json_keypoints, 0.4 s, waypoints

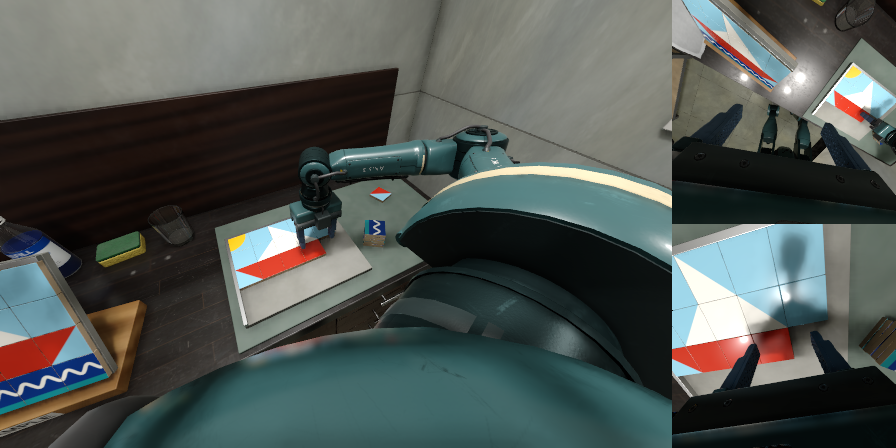R 391 -287 56, 2 3 -100, -28 -96 -4, 72. L 462 122 375, 0 0 -100, 1 -100 0, 110. Base. Head -45 46. Camera 87 -56 500, 49 -49 -72, -70 -71 0
{"right": {"points": [387.9, -291.4, 175.6, 403.5, -243.5, 57.5, 377.9, -331.4, 54.0]}, "left": {"points": [463.0, 121.8, 494.7, 462.9, 57.1, 374.5, 461.9, 187.1, 374.9]}, "base": [0.0, 0.0, 0.000], "head": [-0.779, 0.803]}

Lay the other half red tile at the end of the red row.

{"right": {"points": [402.8, -448.0, 175.4, 406.6, -403.6, 54.9, 398.8, -494.9, 55.9]}, "left": {"points": [462.9, 121.5, 494.8, 462.8, 56.9, 374.6, 461.8, 186.9, 375.0]}, "base": [-0.2, 0.0, 0.000]}
